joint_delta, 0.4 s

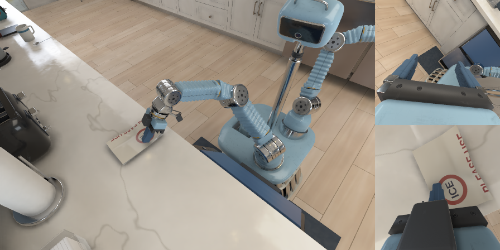R joints 17 -38 -62 58 -43 78 3, -270 -644 938, -18 -54 -82, -95 31 0, 0. L joints -14 -14 -23 86 26 89 127, 381 294 964, 35 -73 -59, -74 -60 30, 94. Torso joints 252. Camera 224 -837 1591, -49 41 -76, 71 70 -8

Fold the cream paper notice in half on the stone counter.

R514489516440501526450500
